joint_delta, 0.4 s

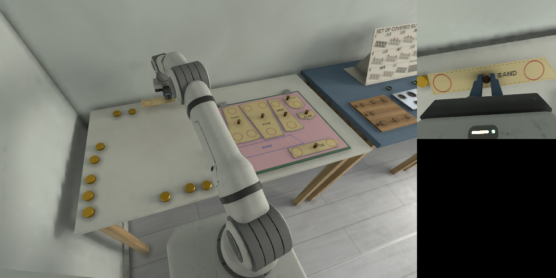R joints -9 63 53 -3 51 14, 827 113 69, 23 -1 -97, -6 -100 -1, 17. Torso joints 493. Base. Camera -3 129 718, 60 -17 -78, -28 -96 0

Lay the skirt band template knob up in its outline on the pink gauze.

R546375745509379453497 B500500500
